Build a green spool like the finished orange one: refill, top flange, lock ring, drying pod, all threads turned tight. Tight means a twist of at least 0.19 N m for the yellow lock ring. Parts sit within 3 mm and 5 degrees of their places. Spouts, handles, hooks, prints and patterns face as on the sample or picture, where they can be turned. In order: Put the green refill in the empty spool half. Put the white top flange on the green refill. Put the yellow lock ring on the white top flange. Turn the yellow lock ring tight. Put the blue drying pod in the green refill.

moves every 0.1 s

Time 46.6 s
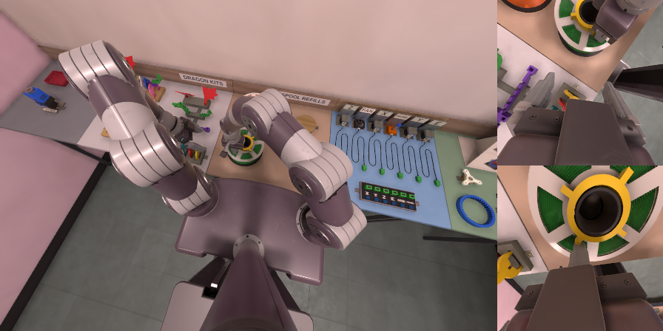C569 R484688341501600500598499480000e510576308 L448667344550587507522495403094e436555313

R500499500500500501500
hold
hold
R501489499
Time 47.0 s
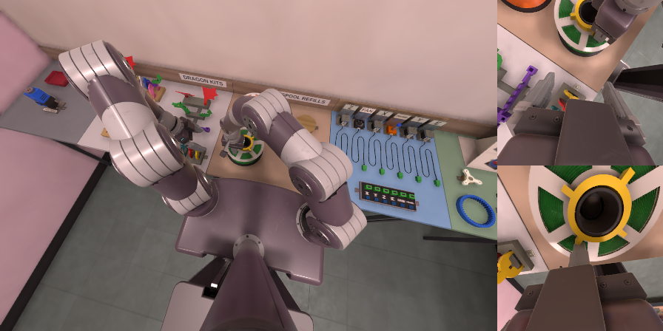C569 R483687341500600500598500480000e510576308 L448667344550586507522495403094e436555313

R502480500
R504481503
R508489506500500500540
R516496514500499500540
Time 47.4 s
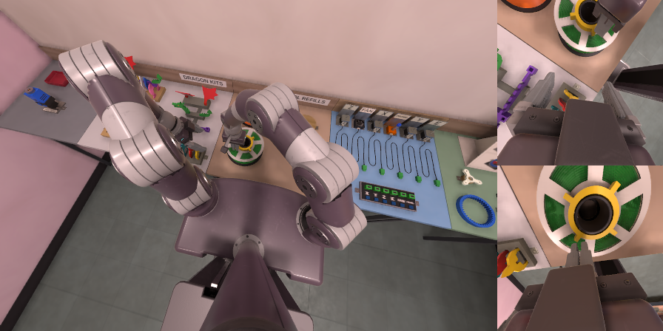C569 R485681343500600500598500480006e512571307 L448667344550586507522495403094e436555313

R522501521500499500540
R524505523500499500540
R522506520500500500540
R514504512500500500518
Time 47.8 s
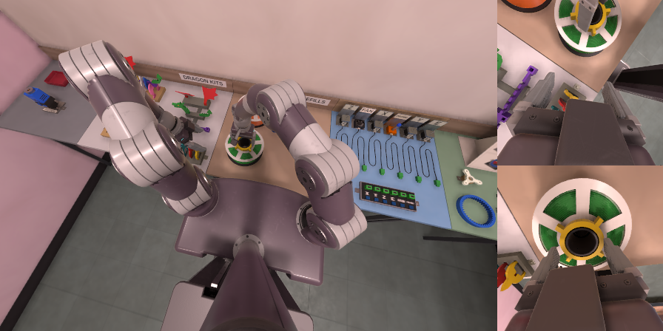C569 R495683353500600499598500481093e518574313 L448667344550587507522495403094e436555313

R505502504
R501505499
R500509498501500500500
R501510499
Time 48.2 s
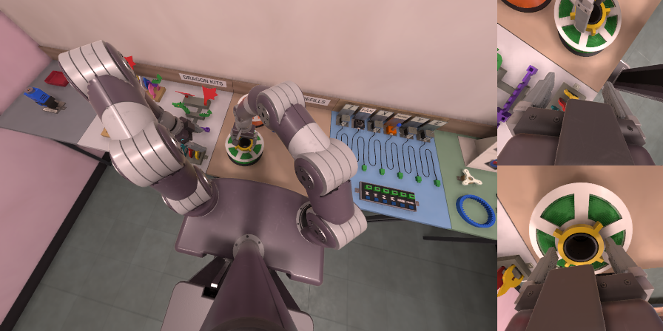C569 R495686353500600500598500481094e518576314 L448667344550586507522495403094e436555313

R501507499
hold
hold
R501499499500500500460
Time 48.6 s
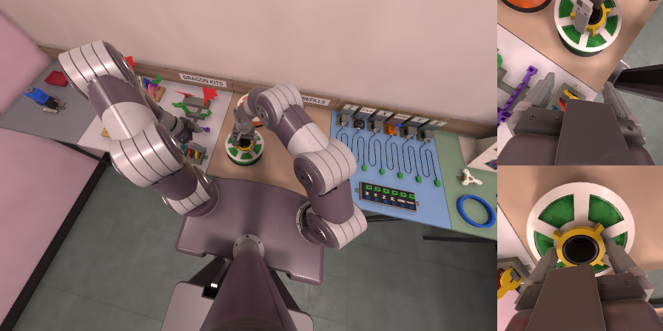C569 R495688353500600500598500481094e518577315 L448667344550587507522495403094e436555313

R501499499500500500460
R501499499500500500460
R500499499500500500490
R500499499501500500490
R500499499501500500490
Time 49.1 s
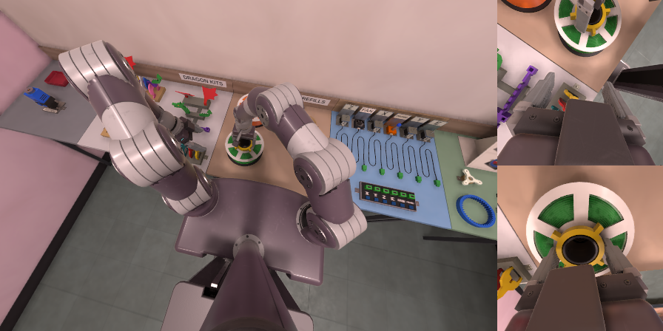C569 R495688353500600500598500481085e517577315 L448667344550587507522495403094e436555313

R500499499500500500500
hold
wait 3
R500503499500507500500
R500507499500514500500
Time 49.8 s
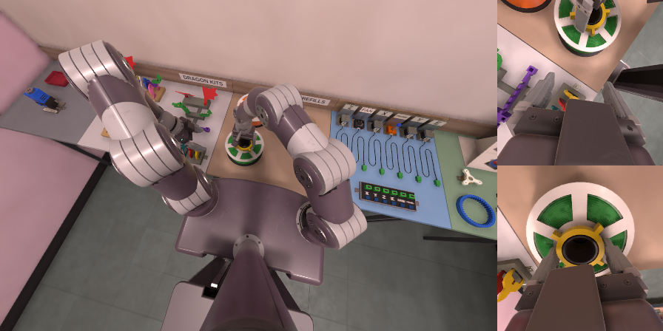C569 R495688354500600500597500475085e517577315 L447667344550587507522495403094e435555313

R501507499500517500500
R501507499500517500500
R501507499500518500500
R501507499500518500500
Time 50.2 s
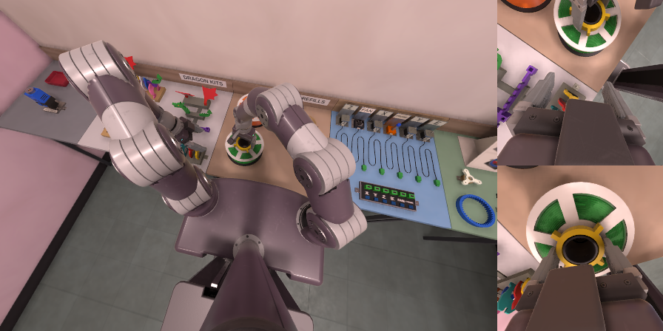C569 R495688354500600500588500453085e517578315 L447667344550586507522495403094e435555314

R501507499500518500500
R501507499500517500500
R501507499500515500500
R501507499500512500500
